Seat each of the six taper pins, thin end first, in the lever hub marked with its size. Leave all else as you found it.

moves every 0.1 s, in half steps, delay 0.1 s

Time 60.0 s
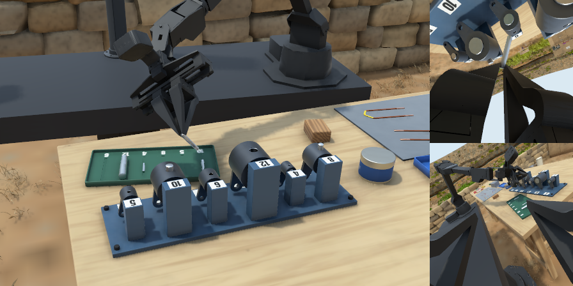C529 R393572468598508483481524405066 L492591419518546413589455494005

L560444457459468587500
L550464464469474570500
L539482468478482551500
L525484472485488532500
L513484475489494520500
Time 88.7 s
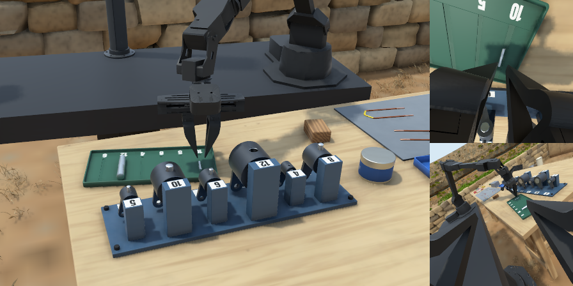C529 R393572468598508483481524405066 L493610443494599486599508512012

L503472471547504508500
L504506479546506507500
L500514485531506506500
L495512489518504506500
L493502490
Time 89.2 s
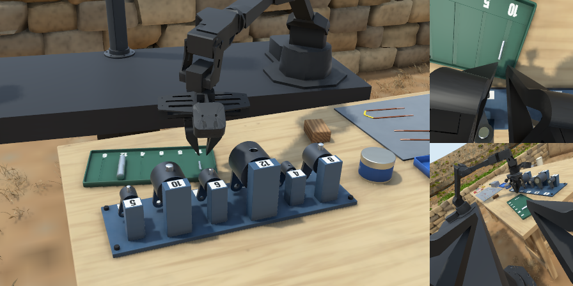C529 R393572468598508483481524405066 L494612441491598515599507512012

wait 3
L498480490
hold
L498482490
L496494495496500502500
L493508499498498501500
L492518501
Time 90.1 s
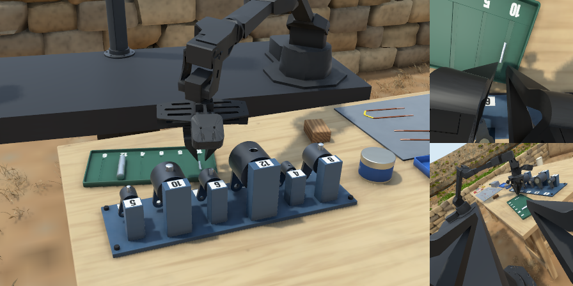C529 R393572468598508483481524405066 L494613440490598517599508512012

L493522503498500501500
L492514501
L492508501
hold
hold
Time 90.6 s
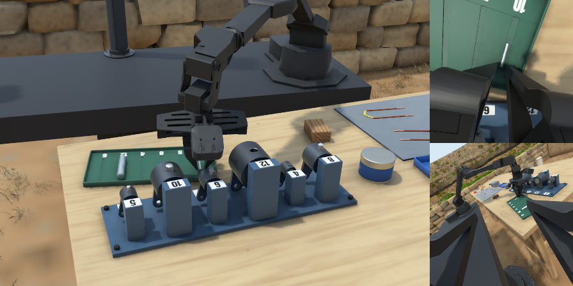C529 R393572468598508483481524405066 L493619441491598517599507513012

hold
L494492500498502501488
hold
hold
hold
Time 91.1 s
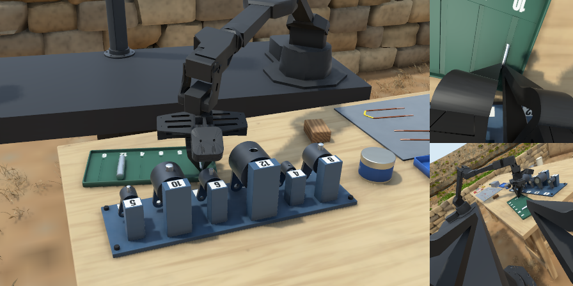C529 R393572468598508483481524405066 L494619441491598517599507513003

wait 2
L492464497493502505500
L492436497489502505500
L498416505486500502500
L505400513482496493500
L519396514471486478500
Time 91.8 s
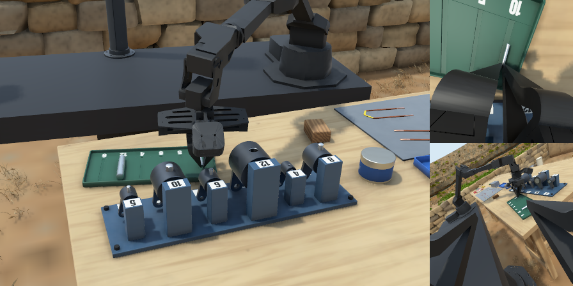C529 R393572468598508483481524405066 L495614442492599515599506513003

L534406509459478459500
L548414499440472445500
L559416490423470435500
L567418483408474432500
L572420476398482434500
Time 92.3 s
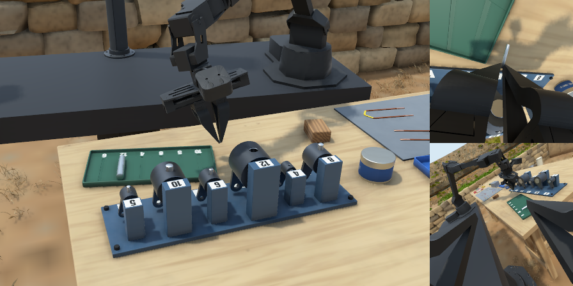C529 R393572468598508483481524405066 L505604443531593482590477538003

L577420467391498442500
L581420459387514452500
L584422452390532466500
L587426448398544480500
L581438446416552496500
